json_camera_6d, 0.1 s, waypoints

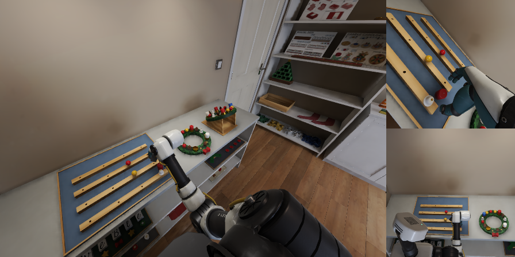R -184 172 690, -1 78 63, -87 -32 38, 67, tips 15 5 124, 24 88 125, 7 88 125, -10 40 66, -21 39 59. Base. Camera 1473, 2 -78 -62
{"arm": {"position": [-0.184, 0.172, 0.690], "rotation": [-0.498, 0.538, -0.680, -0.867, -0.323, 0.380], "gripper": 0.067, "thumb": [0.015, 0.005, 0.124], "index": [0.024, 0.088, 0.125], "middle": [0.007, 0.088, 0.125], "ring": [-0.010, 0.040, 0.066], "little": [-0.021, 0.039, 0.059]}, "base": [0.000, 0.000, 0.000]}

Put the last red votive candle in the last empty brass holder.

{"arm": {"position": [-0.185, 0.174, 0.691], "rotation": [-0.500, 0.537, -0.679, -0.866, -0.325, 0.380], "gripper": 0.068, "thumb": [0.015, 0.005, 0.124], "index": [0.024, 0.088, 0.125], "middle": [0.007, 0.088, 0.125], "ring": [-0.010, 0.040, 0.066], "little": [-0.021, 0.039, 0.059]}, "base": [0.000, 0.000, 0.000]}
